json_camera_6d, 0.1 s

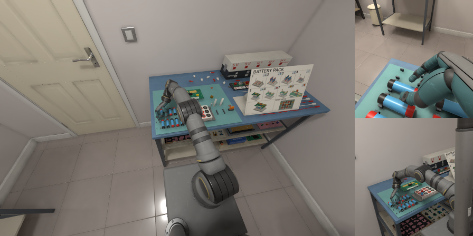R -92 9 752, 24 94 24, -97 24 3, 12, tips 12 22 104, 13 57 105, 6 37 62. Base. Camera 652, 0 -61 -80
{"arm": {"position": [-0.092, 0.009, 0.752], "rotation": [0.027, 0.237, -0.971, -0.969, 0.244, 0.032], "gripper": 0.012, "thumb": [0.012, 0.022, 0.104], "index": [0.013, 0.057, 0.105], "middle": [0.006, 0.037, 0.062]}, "base": [0.000, 0.000, 0.000]}

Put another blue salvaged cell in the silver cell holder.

{"arm": {"position": [-0.097, 0.013, 0.756], "rotation": [0.023, 0.203, -0.979, -0.969, 0.244, 0.028], "gripper": 0.012, "thumb": [0.012, 0.022, 0.104], "index": [0.013, 0.057, 0.105], "middle": [0.006, 0.036, 0.061]}, "base": [0.000, 0.000, 0.000]}
